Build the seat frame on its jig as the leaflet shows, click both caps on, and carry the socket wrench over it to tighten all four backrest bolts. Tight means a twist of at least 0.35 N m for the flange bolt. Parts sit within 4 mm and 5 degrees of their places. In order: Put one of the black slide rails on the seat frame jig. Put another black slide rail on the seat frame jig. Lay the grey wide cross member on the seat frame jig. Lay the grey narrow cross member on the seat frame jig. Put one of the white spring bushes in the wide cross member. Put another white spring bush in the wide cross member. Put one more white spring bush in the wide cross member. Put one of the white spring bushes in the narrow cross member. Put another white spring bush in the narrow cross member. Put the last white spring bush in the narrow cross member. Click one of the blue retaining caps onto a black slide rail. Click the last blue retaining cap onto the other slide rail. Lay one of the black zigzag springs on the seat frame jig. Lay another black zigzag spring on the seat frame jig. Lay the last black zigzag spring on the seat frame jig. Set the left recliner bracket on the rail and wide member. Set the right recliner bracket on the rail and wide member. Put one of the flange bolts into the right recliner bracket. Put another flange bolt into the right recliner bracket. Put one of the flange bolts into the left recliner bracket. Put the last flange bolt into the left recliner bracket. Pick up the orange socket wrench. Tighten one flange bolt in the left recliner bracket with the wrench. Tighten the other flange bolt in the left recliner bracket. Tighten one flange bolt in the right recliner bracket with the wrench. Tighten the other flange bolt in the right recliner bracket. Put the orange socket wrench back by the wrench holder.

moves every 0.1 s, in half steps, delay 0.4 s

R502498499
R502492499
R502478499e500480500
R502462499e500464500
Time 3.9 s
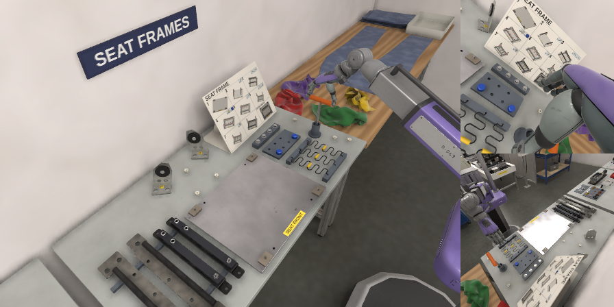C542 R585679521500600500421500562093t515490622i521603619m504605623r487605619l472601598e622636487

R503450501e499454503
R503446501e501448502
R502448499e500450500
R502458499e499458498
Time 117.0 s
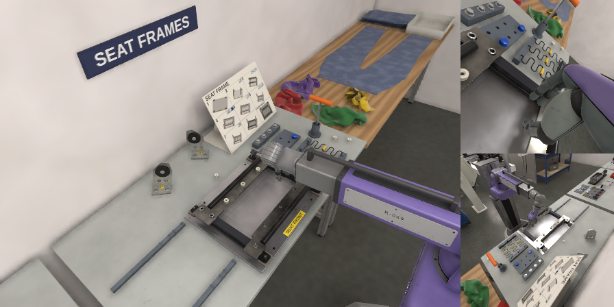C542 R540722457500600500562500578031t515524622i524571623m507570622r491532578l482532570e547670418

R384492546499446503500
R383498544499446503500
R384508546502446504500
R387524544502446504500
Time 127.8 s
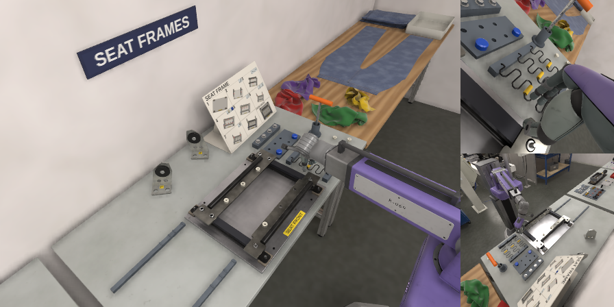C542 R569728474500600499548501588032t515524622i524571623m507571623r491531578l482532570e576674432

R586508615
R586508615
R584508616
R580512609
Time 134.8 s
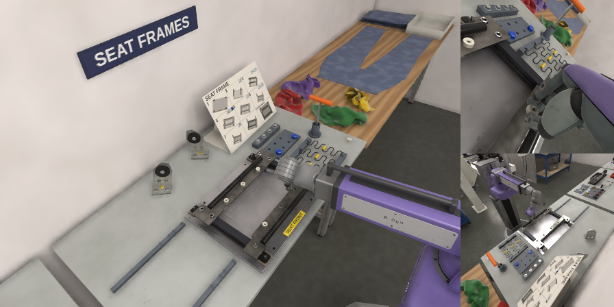C542 R545723440500600501548499587009t515534622i525558622m506558623r492529565l483531557e557670402

R497502495
hold
hold
hold
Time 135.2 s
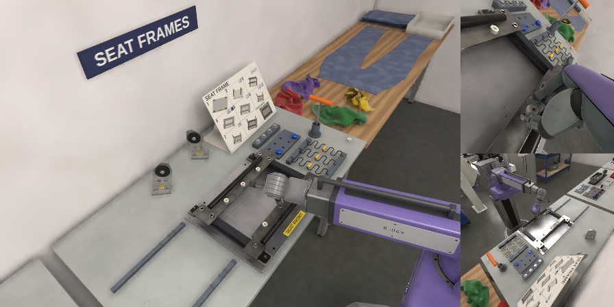C542 R537727429500600501549499587009t515534622i525558622m506558623r492529565l483531557e549673391

hold
R504498503
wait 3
R504510500
R506522499
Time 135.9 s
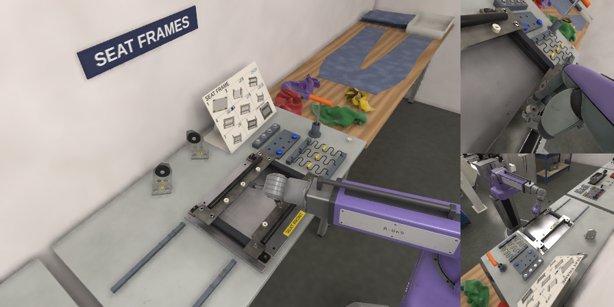C542 R536727428500600500548500587009t515534622i525558622m506558623r492529565l483531557e549673391

R506528499
R504522500
R503514501
R503504501
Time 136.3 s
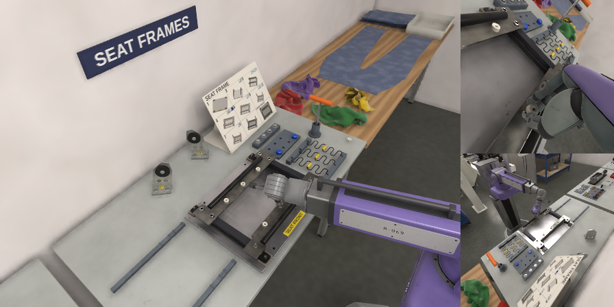C542 R537728429500600500548500588009t515534622i525558622m506558623r492529565l483531557e549674391

hold
hold
Rt500509497i498494498m500495498
R503496501t500503499i499498499m500498499r500500499
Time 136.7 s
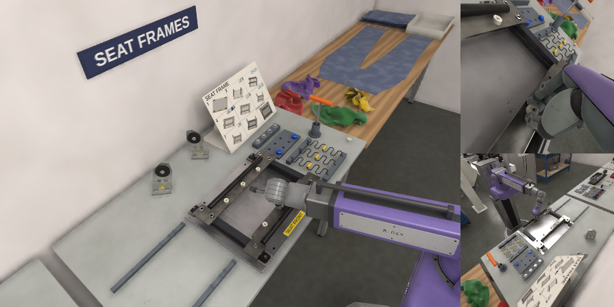C542 R537732428500600500548500587009t515534622i525558622m506558623r492529565l483531557e549678391

Rt500499500i500501500m500501500r500500501l499500500
R501494502r499500500l500500499
R501488502m500501500r500500499l501500500
R503482501t500499500i500501501m500501500r500500499l501500500
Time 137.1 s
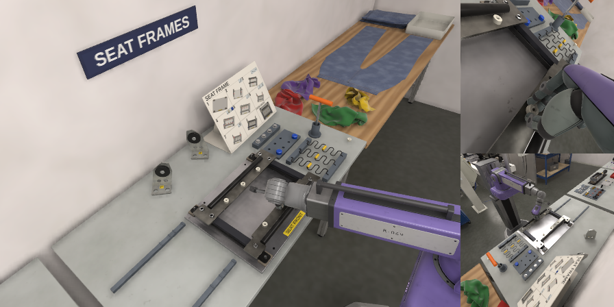C542 R537732428500600500548500587009t515533622i524558622m506558623r492529565l483531557e549678391

R502484499t500497500i500503501m500503500
Rt500493500i500509501m500509500r500500503l500500502
Ri499508501m500509500r500501506l500500508
R503500501t500497500i499506500l500499509
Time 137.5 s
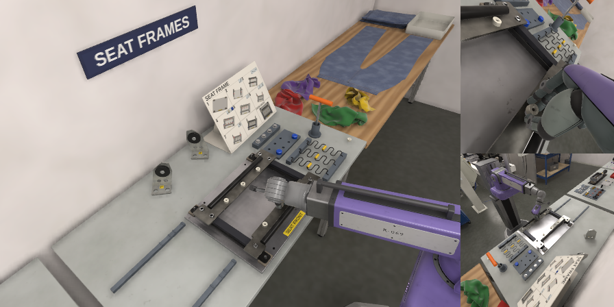C542 R537731429500600500548500588013t515532622i525560622m506559623r491528565l483531556e549677391

Rm500502500l499501507
R504496503t500502500i500499500m500499500r500501503l500500503
R512480514t500498500i500502500m500502500r500501503l500501502
R527462528r500501503l500501503
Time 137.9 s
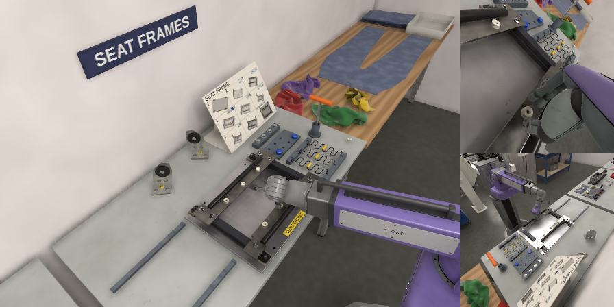C542 R537729428500600500548500588025t515526622i525567623m506567623r492529568l483531558e549675391

R551462554r500501503
R572472577r500501503l500501502
R587484596i500501500l500501502
R593490602l500500504
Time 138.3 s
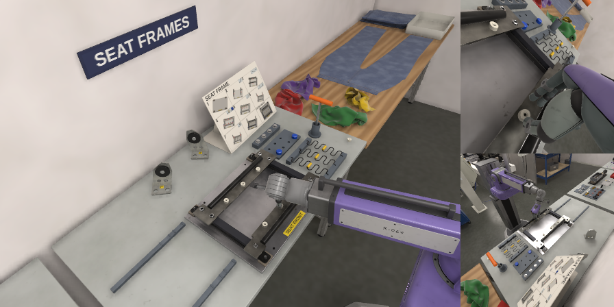C542 R539727430500600500548500588028t515526622i524569623m506569623r492530574l482531565e550674392

R593492602
R594492604
R594494604
R593498602
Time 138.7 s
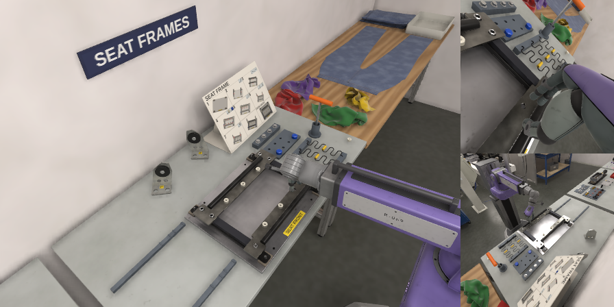C542 R553722446500600499548501588032t515524622i524571623m506571623r492531577l482532568e561669403

R594500604
R593502602
R593506602
R593508602
